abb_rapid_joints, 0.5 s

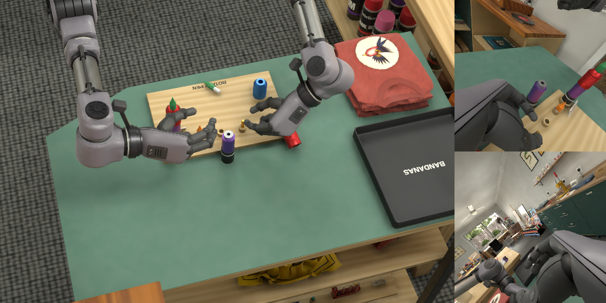R joints -8 1 106 81 -90 -1, 304 -23 1073, -59 78 -23, 80 60 0, 34, tips 15 22 124, 23 71 126, 5 72 125, -11 40 66, -27 37 60. L joints -23 7 97 58 -76 -20, 190 128 880, -55 -58 -60, -82 50 28, 9, tips 15 -29 125, 22 -63 126, 5 -43 74, -11 -40 66, -27 -37 60. Torso joints 679. Base. Camera 1181 -223 2321, -53 16 -83, 25 97 3
T_ROB_R: MoveAbsJ [-8.4,1.2,105.5,80.5,-90.4,-1.1], vmax, fine, tool0;
T_ROB_R: g_MoveTo 34.4;
T_ROB_R: Set_thumb [15.3,22.0,124.1];
T_ROB_R: Set_index [22.6,71.1,125.9];
T_ROB_R: Set_middle [5.0,71.6,125.3];
T_ROB_R: Set_ring [-11.3,40.0,65.8];
T_ROB_R: Set_little [-27.0,37.3,59.6];
T_ROB_L: MoveAbsJ [-22.5,6.8,96.9,58.0,-76.2,-19.6], vmax, fine, tool0;
T_ROB_L: g_MoveTo 8.9;
T_ROB_L: Set_thumb [15.2,-29.5,124.7];
T_ROB_L: Set_index [21.9,-63.2,125.6];
T_ROB_L: Set_middle [5.0,-43.4,74.1];
T_ROB_L: Set_ring [-11.3,-40.3,66.1];
T_ROB_L: Set_little [-27.0,-37.4,59.7];
Set_torso [679.3];
Set_base [0.0,0.0,0.0];

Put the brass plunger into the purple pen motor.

T_ROB_R: g_MoveTo 34.0;
T_ROB_R: Set_thumb [14.9,21.6,124.5];
T_ROB_R: Set_index [22.9,71.2,125.9];
T_ROB_R: Set_middle [5.0,71.0,125.3];
T_ROB_R: Set_ring [-11.3,40.0,65.9];
T_ROB_L: MoveAbsJ [-20.6,4.4,88.8,57.1,-73.4,-25.4], vmax, fine, tool0;
T_ROB_L: g_MoveTo 3.6;
T_ROB_L: Set_thumb [15.2,-35.0,124.7];
T_ROB_L: Set_index [21.9,-59.7,125.6];
T_ROB_L: Set_middle [5.0,-43.5,74.0];
T_ROB_L: Set_ring [-11.3,-40.3,65.4];
T_ROB_L: Set_little [-27.0,-37.4,58.9];
Set_base [0.1,0.1,0.0];
